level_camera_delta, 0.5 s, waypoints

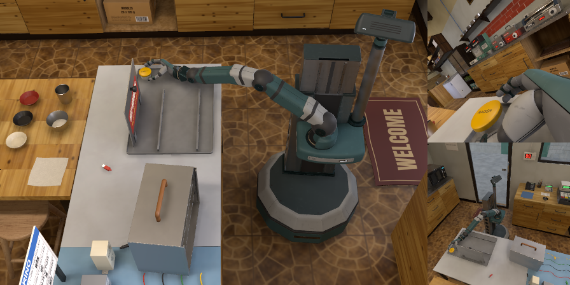R -375 1745 1744, -94 24 -22, -24 -5 97, 76, tips 15 1 124, 21 92 125, 4 92 125. Base. Camera 1775, -3 80 60, 100 3 0

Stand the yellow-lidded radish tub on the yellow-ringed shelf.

R490502499500499500491t500505500i500495500m500495500 B500500500
